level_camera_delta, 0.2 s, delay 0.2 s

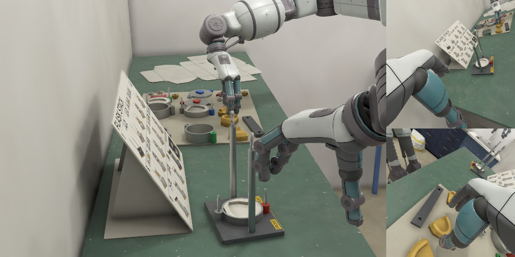R 97 541 1611, 0 100 -1, 20 -1 -98, 75, tips 22 10 153, 30 105 155, 6 107 155. L 154 358 669, -4 97 23, 69 19 -70, 119, tips 22 14 152, 30 -130 154, 6 -130 154. Base. Camera 620, -1 36 93, 100 4 0

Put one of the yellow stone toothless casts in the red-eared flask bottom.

R500518499499501500492t500502500i500499499m500497500 L500500500 B500500500
